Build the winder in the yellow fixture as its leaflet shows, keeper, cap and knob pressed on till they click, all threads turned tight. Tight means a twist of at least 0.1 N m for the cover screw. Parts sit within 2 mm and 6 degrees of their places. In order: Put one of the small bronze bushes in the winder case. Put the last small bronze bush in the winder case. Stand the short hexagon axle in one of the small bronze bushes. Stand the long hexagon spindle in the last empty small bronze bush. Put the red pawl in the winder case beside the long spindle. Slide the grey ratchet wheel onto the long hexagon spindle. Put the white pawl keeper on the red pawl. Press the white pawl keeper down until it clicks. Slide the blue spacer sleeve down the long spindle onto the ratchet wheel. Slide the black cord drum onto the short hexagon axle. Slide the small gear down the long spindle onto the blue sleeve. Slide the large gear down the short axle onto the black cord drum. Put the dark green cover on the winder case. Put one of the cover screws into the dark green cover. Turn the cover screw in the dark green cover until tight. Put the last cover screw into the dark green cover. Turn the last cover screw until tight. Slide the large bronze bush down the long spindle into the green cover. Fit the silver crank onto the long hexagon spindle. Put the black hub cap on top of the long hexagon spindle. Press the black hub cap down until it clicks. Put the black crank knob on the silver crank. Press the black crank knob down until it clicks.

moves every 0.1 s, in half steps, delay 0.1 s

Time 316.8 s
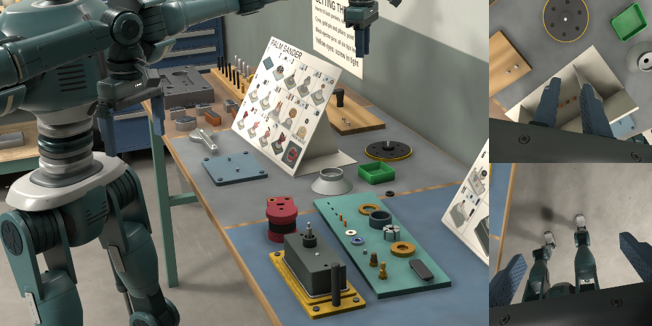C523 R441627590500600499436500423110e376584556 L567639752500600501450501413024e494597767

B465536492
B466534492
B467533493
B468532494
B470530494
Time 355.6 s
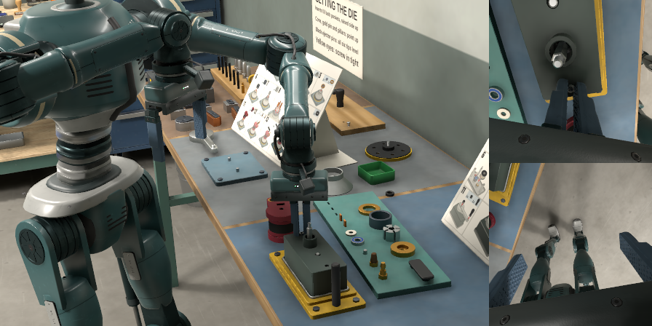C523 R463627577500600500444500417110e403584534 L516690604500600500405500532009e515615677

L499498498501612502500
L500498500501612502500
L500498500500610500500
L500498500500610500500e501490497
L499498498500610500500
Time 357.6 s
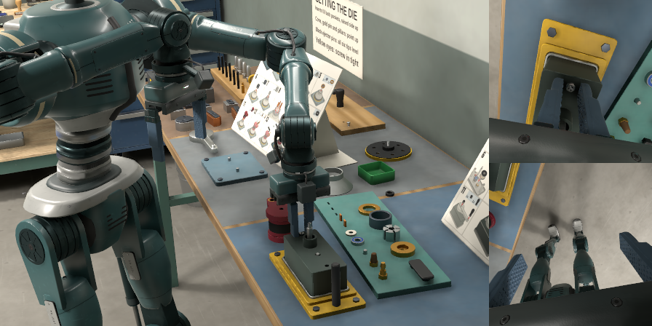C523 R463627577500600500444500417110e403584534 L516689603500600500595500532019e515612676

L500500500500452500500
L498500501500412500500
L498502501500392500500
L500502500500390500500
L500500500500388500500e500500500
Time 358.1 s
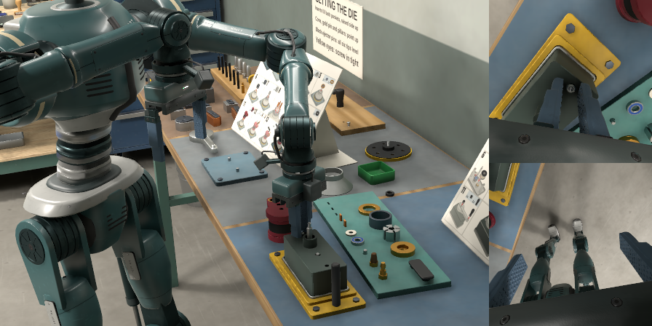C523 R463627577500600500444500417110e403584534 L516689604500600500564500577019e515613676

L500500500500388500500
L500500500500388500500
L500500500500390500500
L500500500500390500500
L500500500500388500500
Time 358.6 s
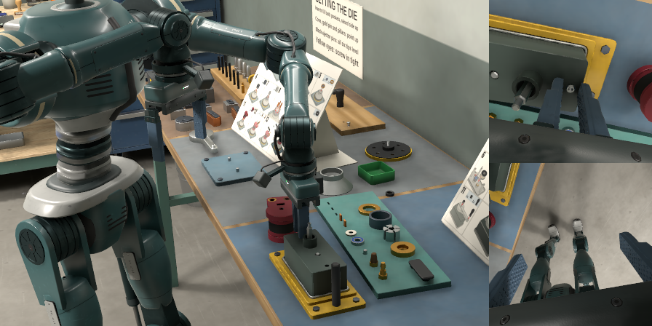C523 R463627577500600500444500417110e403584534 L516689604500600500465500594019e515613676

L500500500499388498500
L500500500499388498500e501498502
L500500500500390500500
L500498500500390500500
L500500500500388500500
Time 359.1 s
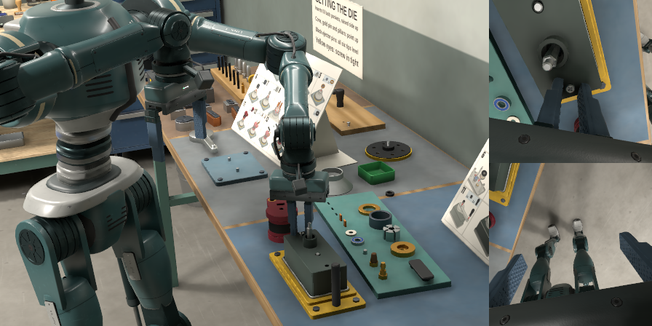C523 R463627577500600500444500417110e403584534 L516689604500600500400500506019e515614676

L500500500500388500500
L500500500499390498500
L500500500499388498500
L500500500500388500500
L500500500500388500500
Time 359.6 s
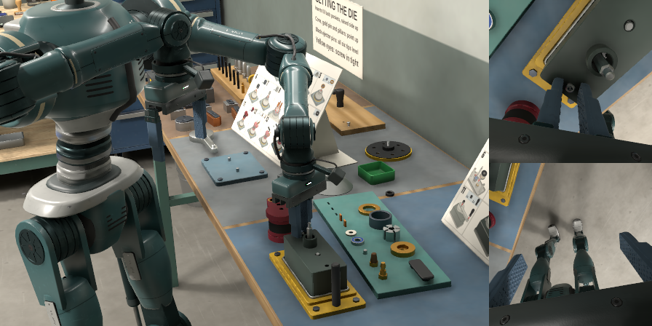C523 R463627577500600500444500417110e403584534 L516689603500600500436500423019e515616677

L500502500500390500500
L500500500500390500500
L500500500500388500500e500498500
L500500500499388498500
L500500500499390498500
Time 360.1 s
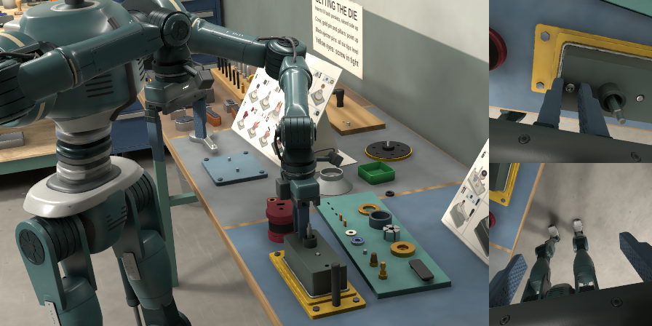C523 R463627577500600500444500417110e403584534 L516689604500600500545500411019e515617677

L500500500500398500500
L500500500500434500500
L500500500
hold
L500500500500500500481
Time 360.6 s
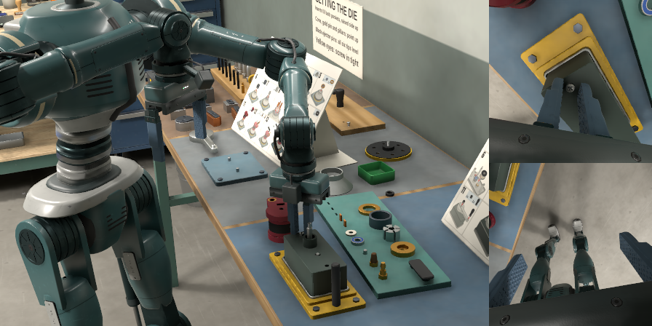C523 R463627577500600500444500417110e403584534 L516689603500600500587500451019e515618677

hold
hold
hold
L500500500500508500500
L500500500500544500500
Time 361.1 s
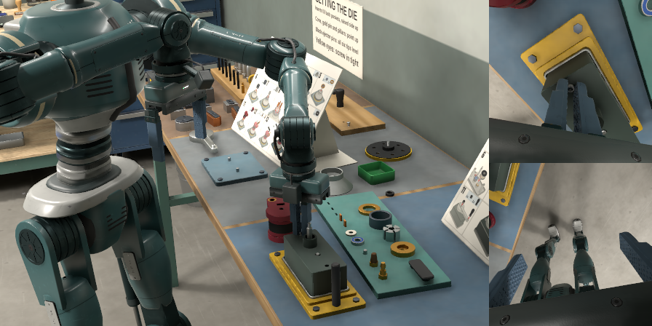C523 R463627577500600500444500417110e403584534 L516689604500600500587500452009e515618677

L500500500501582502500
L500500500501600502500
L500500500500604500500
L500500500500604500500
L500500500500602500500
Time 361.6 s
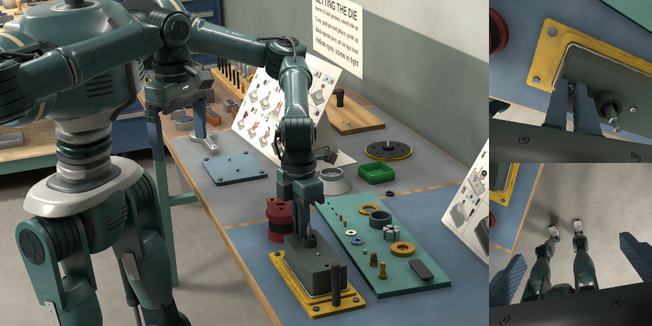C523 R463627577500600500444500417110e403584534 L516689604500600500525500403009e515617677

L500500500500604500500
L500500500500604500500
L500500500500604500500
L500500500500602500500
L500500500500604500500
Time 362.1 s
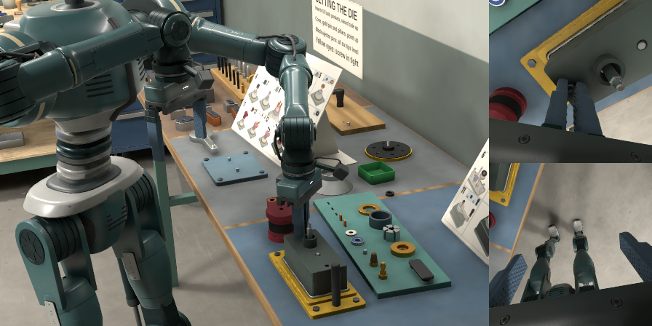C523 R463627577500600500444500417110e403584534 L516689604500600500434500425009e515616677

L500500500500604500500
L500500500500604500500
L500500500500604500500
L500500500502604499500
L500500500502604499500
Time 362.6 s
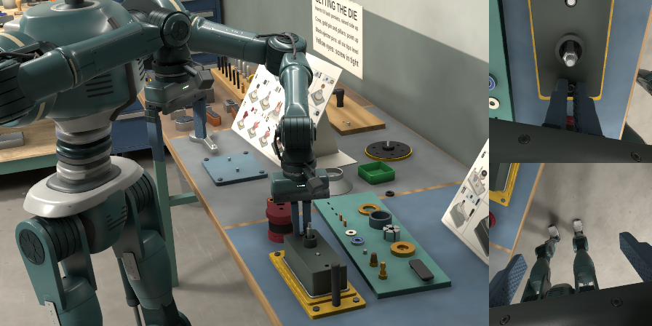C523 R463627577500600500444500417110e403584534 L516689604500600500400500503009e515615677

L500500500500604500500
L500498500501604502500
L500498500501604502500
L500498500500596500500
L500498500500562500500
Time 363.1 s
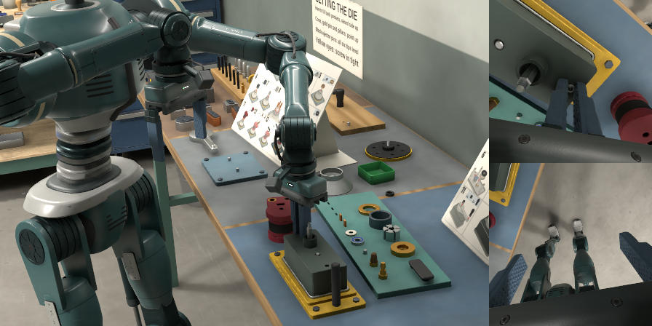C523 R463627577500600500444500417110e403584534 L516690604500600500446500584009e515614676

hold
hold
hold
L500498500500546500500e501490497
L500498500500590500500
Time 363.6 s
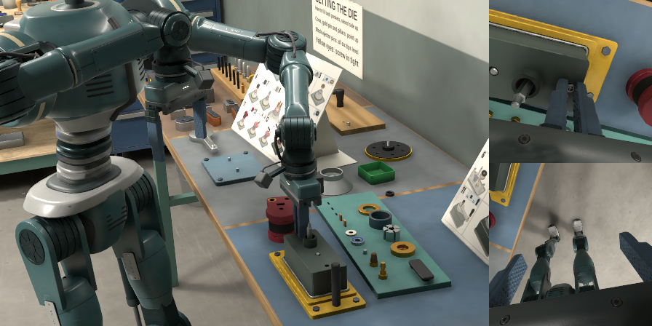C523 R463627577500600500444500417110e403584534 L516690604500600500475500597009e515613676

L499498498500604500500
L500500500500598500500
L500500500500562500500
L500500500500524500500
hold
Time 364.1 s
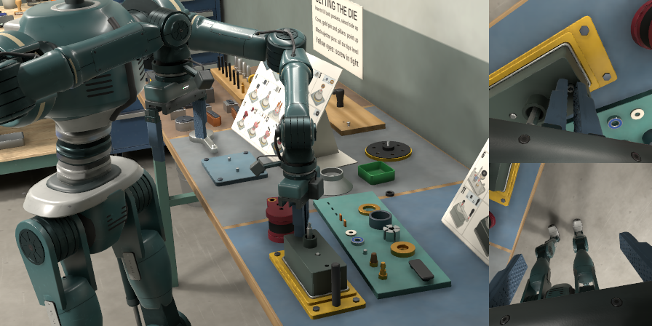C523 R463627577500600500444500417110e403584534 L516690604500600500547500588009e515612676

hold
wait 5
L500500500500500500510
hold
hold
hold
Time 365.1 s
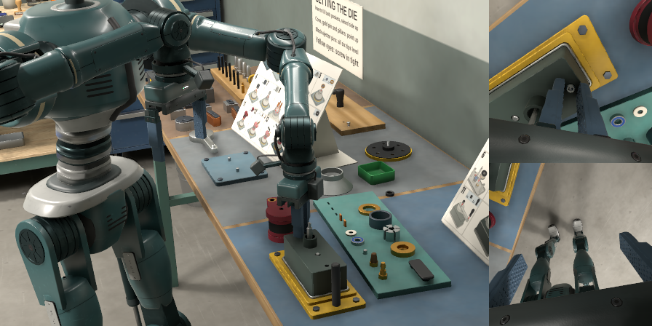C523 R463627577500600500444500417110e403584534 L516689604500600500548500588019e515612676

L500502500500476500500
L500502500500430500500
L500500500500400500500
L500500500500392500500
L500500500500388500500
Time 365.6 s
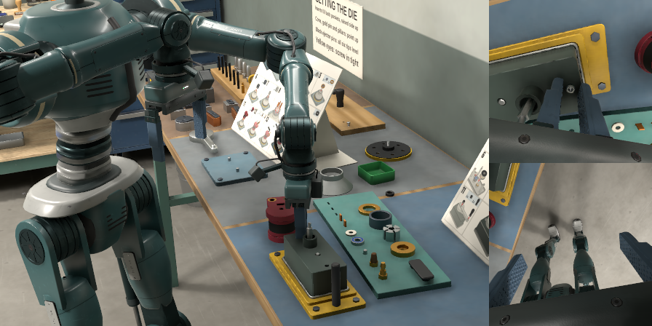C523 R463627577500600500444500417110e403584534 L516690604500600500506500600019e515613676

L500500500500388500500
L500500500499414498500
L500500500500458500500
hold
L500500500500500500500
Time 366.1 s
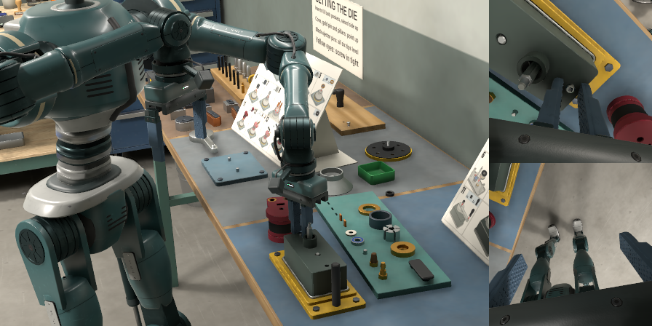C523 R463627577500600500444500417110e403584534 L516690604500600500432500573019e515614676

L500500500500502500481
hold
hold
hold
hold
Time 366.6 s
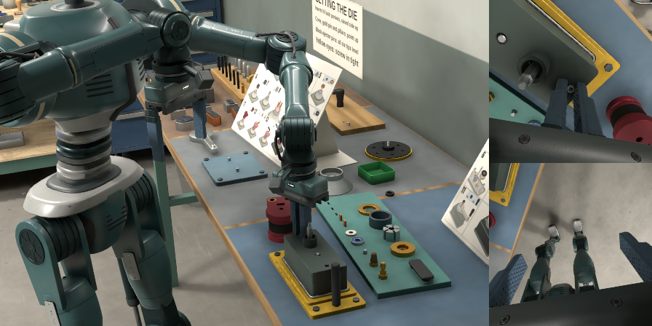C523 R463627577500600500444500417110e403584534 L516690604500600500432500573008e515614676

hold
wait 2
L500500500500544500500
L500500500500588500500
L500500500500606500500
L500500500500600500500
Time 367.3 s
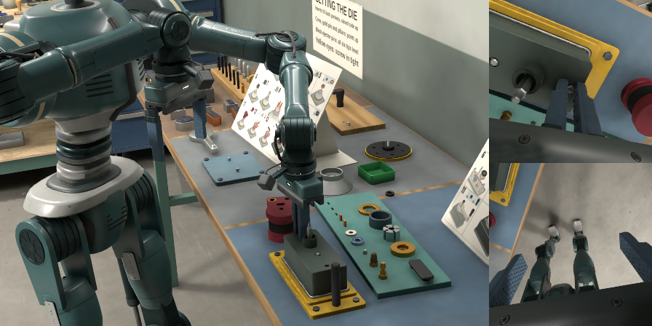C523 R463627577500600500444500417110e403584534 L516690604500600500467500594009e515614676

L500500500500564500500
hold
hold
hold
L500500500500500500510
hold
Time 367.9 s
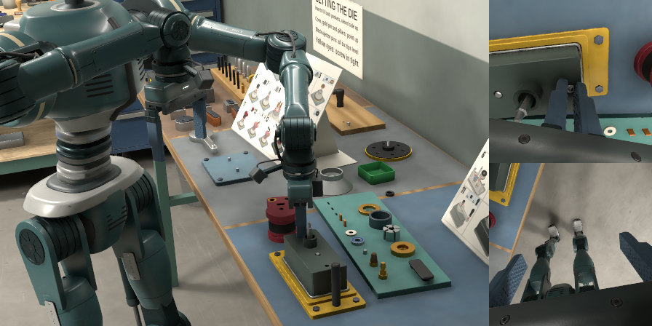C523 R463627577500600500444500417110e403584534 L516690604500600500505500600009e515613676

hold
hold
L500500500500476500500
L500500500500432500500
L500500500500400500500e500496500
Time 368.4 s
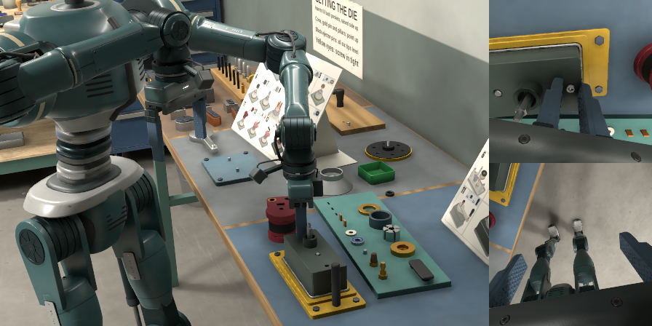C523 R463627577500600500444500417110e403584534 L516690604500600500498500600019e515613676

L500500500500388500500
L503488501500412500500
L505468504500452500500
L523452517500476500500
L549448534500476500500
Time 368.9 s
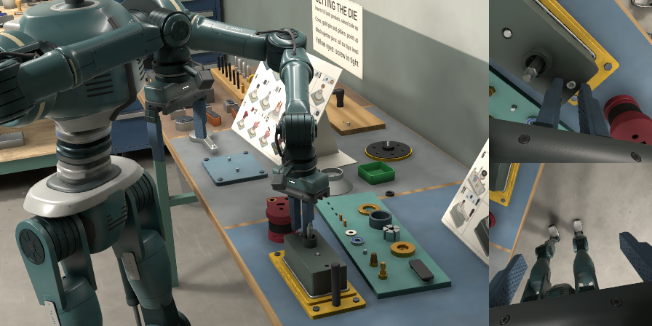C523 R463627577500600500444500417110e403584534 L517687604500600500428500569019e516612677

L568452551500470500505
L576460560500466500500
L576470565500464500500
L574474568500464500500
L568478571500464500500
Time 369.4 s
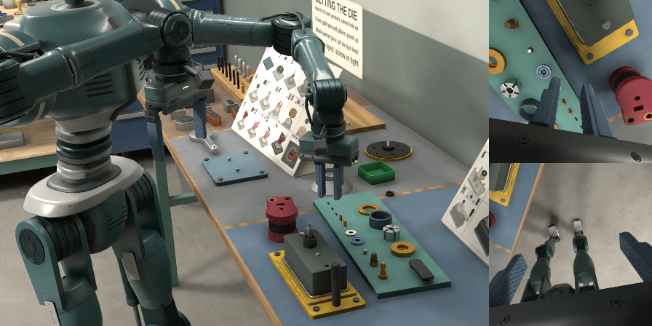C523 R463627577500600500444500417110e403584534 L534675617500600500411500546024e520606690

L564482572502462499500
L560484572502462499500
L555486572500464500500
L552486574500464500500
L548488576500464500500
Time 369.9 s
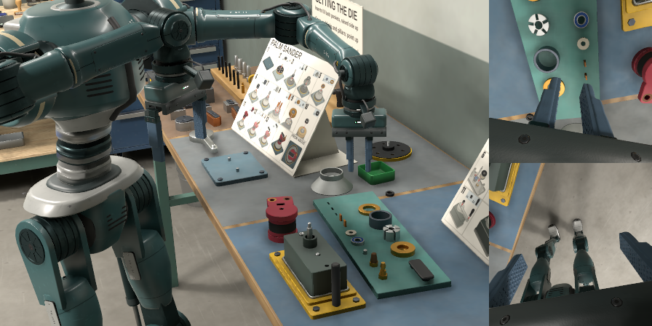C523 R463627577500600500444500417110e403584534 L551670637500600500401500512024e520604705

L546488577500462500500
L542488577500462500500e493488548
L537488578502464499500
L534488580502464499500
L531490582500464500500
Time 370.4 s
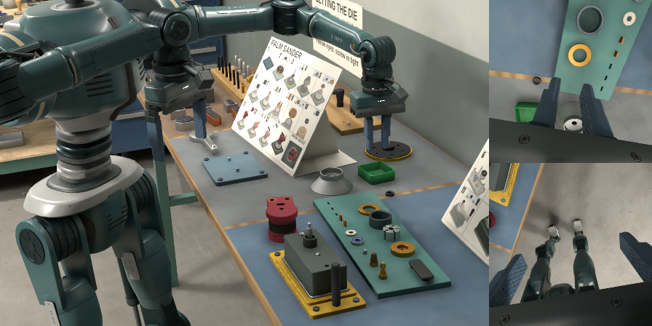C523 R463627577500600500444500417110e403584534 L563666658500600500403500477024e519601718

L529488583500464500500
L528488585500464500500
L524488586500464500500
L520488588500462500500
L517488587502462499500
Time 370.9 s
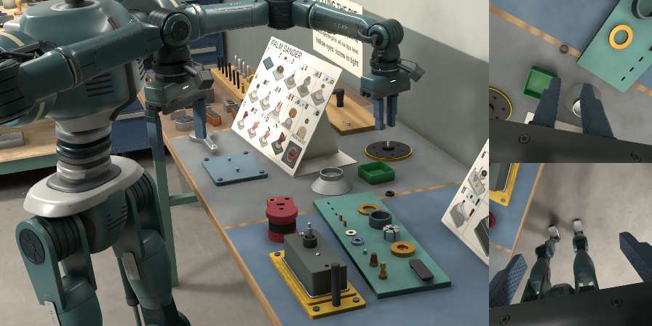C523 R463627577500600500444500417110e403584534 L571663684500600500419500442024e514601733

L513488592502464499500
L510488594500464500500
L507488597500462500500
L504490599500464500500
L499490602500464500500
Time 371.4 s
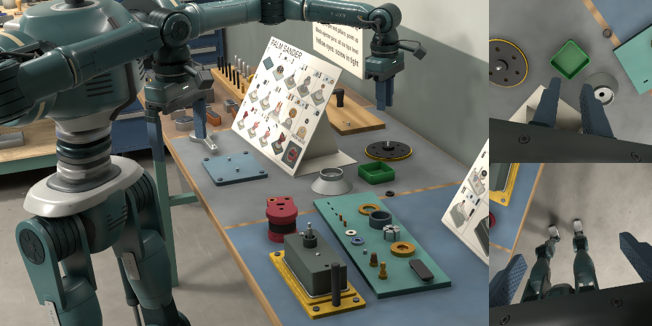C523 R463627577500600500444500417110e403584534 L574659709500600501444501417024e507600745

L493492605500464500500
L489496605502464499500
L484504606502466499500
L487526581500476500500
L493558541500488500500
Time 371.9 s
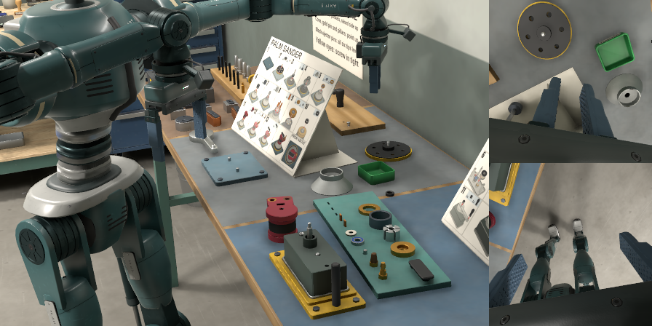C523 R463627577500600500444500417110e403584534 L572658735501600501471501404024e499601755

L499568510
L500554500
L500532500500500500500
L500514500
hold
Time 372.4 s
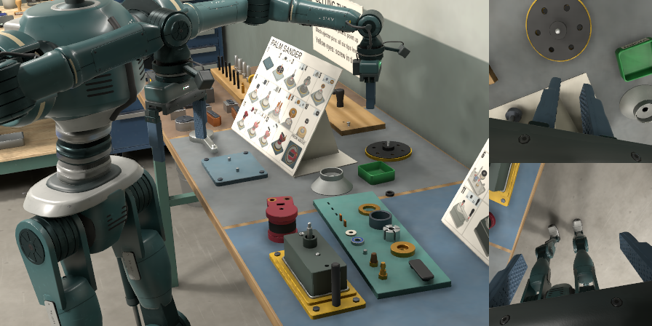C523 R463627577500600500444500417110e403584534 L571672741500600501477501403024e498603756

hold
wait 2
B498501499
B493505498
B486511495
B478517492
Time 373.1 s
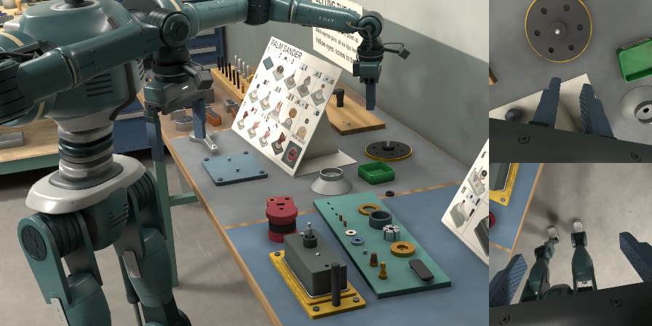C523 R463627578500600500444500417110e402584535 L571672741500600501476501403024e498603757

B472522490
B466526488
B461529486
B457532484
B454535483
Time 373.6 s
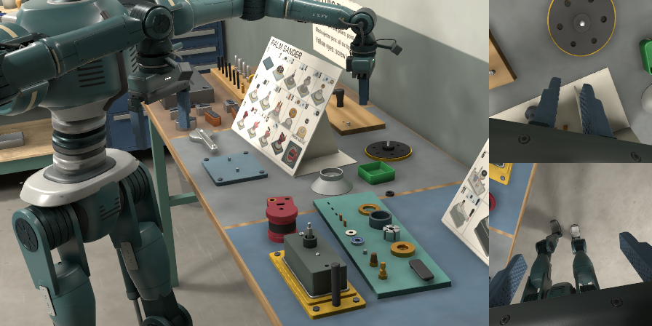C523 R453627595500600500441500419110e391584554 L568672754500600501472501404024e496603772

B453537483
B453537483
B453536483
B456534483
B458532484
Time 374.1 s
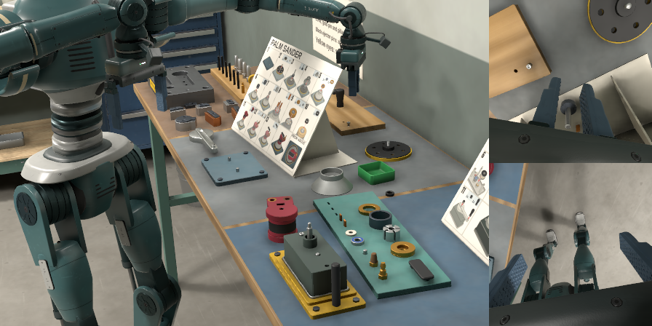C523 R439627623500600499436500424110e374584586 L563672774500600501466501406024e493603796

B462529486
B468524489
B474520491
B480515493
B487509495
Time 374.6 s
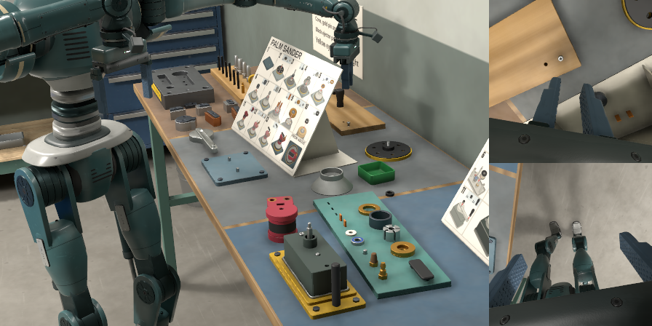C523 R429627644500600499432500427110e362584611 L561672789501600501462501408024e492603815

hold
hold
hold
L500500500
hold
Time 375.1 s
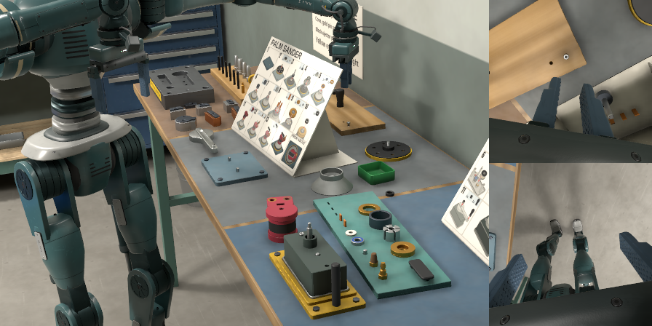C523 R427627647500600500431500427110e360584615 L561672791501600501461501408024e491603818

hold
hold
hold
L500506500
L499518498498500501500
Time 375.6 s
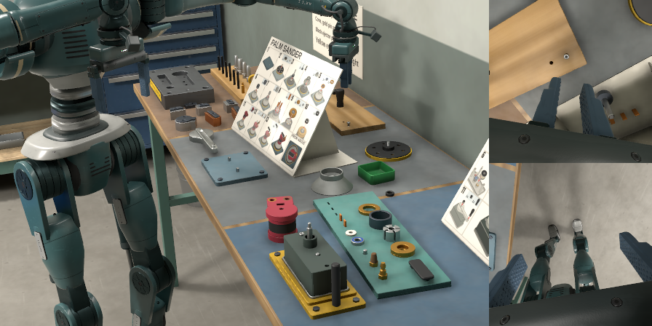C523 R427627648500600499431500427110e360584615 L561672791501600501461501408024e491603818

L497534495499502503500
L500548496499502503500e512500484
L502556499499500503500e513498479
L503552505e513498479
L503548510500498500500e510498481
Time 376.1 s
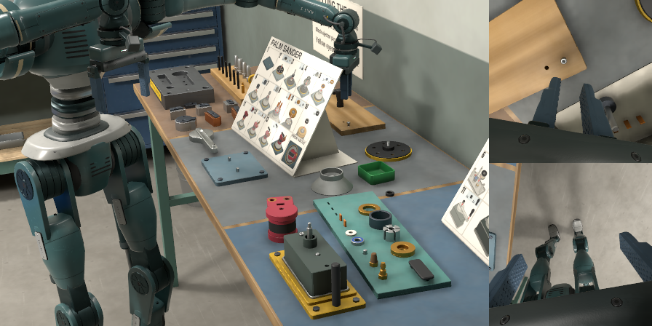C523 R427627648500600499431500427110e360584615 L560684791498600500460499408024e494604813

L507536512501498497500e509496483
L507522512502498496500
L504510507
hold
hold
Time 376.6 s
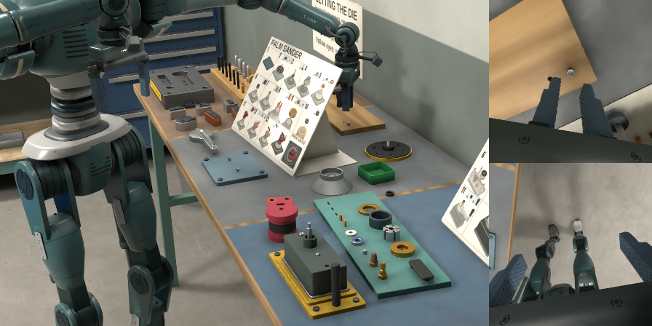C523 R427627648500600499431500427110e360584615 L561691793500600501462501408024e496603811

hold
hold
L502514499
L502530499
L501542497
L501544497499500498500
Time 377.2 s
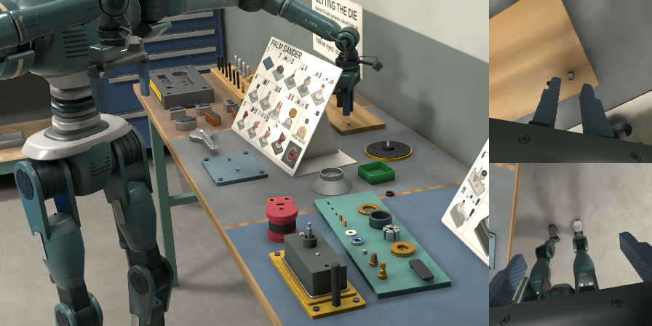C523 R427627648500600499431500427110e360584615 L562695793500600501462501408024e497605809

L500536500
L500524500
L500512500
hold
L500502500
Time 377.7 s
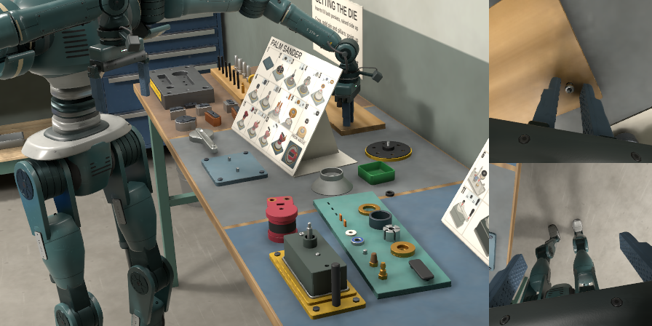C523 R427627648500600499431500427110e360584615 L562702793501600501462501408024e498609806

L500502500500500500476
hold
hold
hold
hold
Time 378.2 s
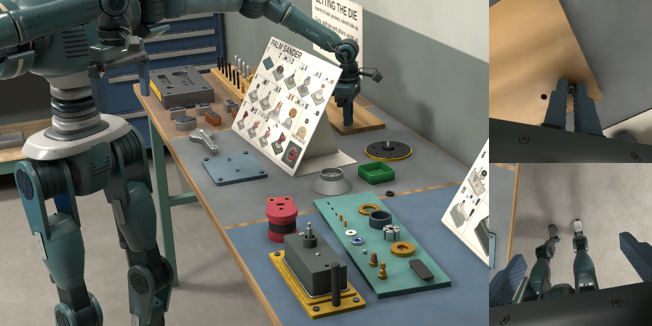C523 R427627648500600499431500427110e360584615 L562702793501600501462501408009e498609805

hold
L500478500
L500454500
L500430500
L498416501
L498410501
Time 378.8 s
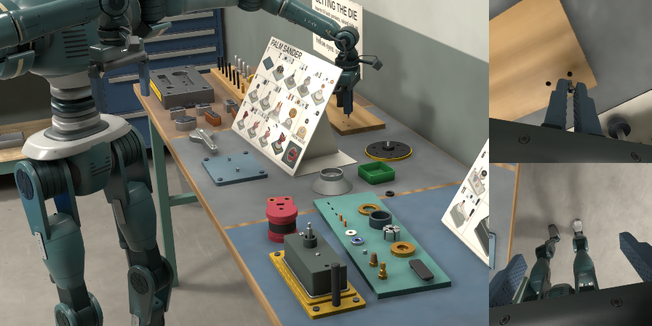C523 R427627648500600499431500427110e360584615 L562688793501600500461501408009e495603812

L500412500
L500430500
L500450500
L500474500
hold
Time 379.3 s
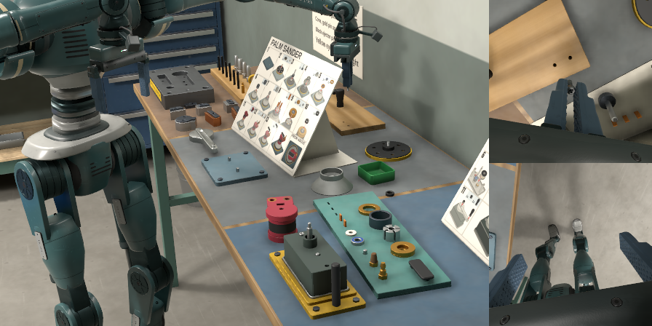C523 R427627648500600499431500427110e360584615 L562672793501600500462501408009e492600817

hold
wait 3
L502502499
hold
hold
hold
